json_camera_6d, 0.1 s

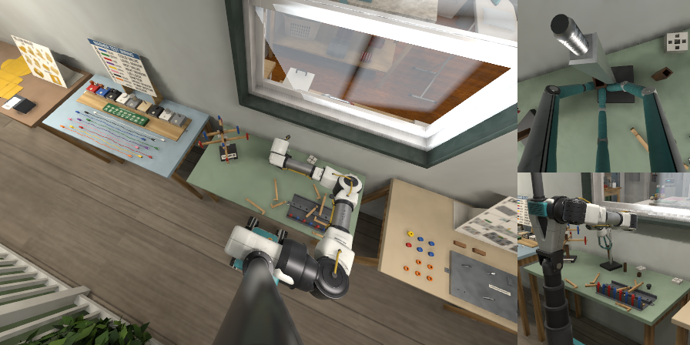R 139 -149 1172, 10 -5 99, 38 93 1, 14, tips 0 -22 200, 12 6 197, 1 -4 196. Base. Camera 1180, 0 -38 -92
{"arm": {"position": [0.139, -0.149, 1.172], "rotation": [0.920, -0.374, -0.116, 0.378, 0.926, 0.009], "gripper": 0.014, "thumb": [0.000, -0.022, 0.200], "index": [0.012, 0.006, 0.197], "middle": [0.001, -0.004, 0.196]}, "base": [0.000, 0.000, 0.000]}

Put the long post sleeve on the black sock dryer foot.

{"arm": {"position": [0.147, -0.142, 1.186], "rotation": [0.923, -0.365, -0.122, 0.368, 0.930, 0.003], "gripper": 0.000, "thumb": [0.000, -0.004, 0.195], "index": [0.011, -0.001, 0.196], "middle": [0.008, -0.004, 0.193]}, "base": [0.000, 0.000, 0.000]}
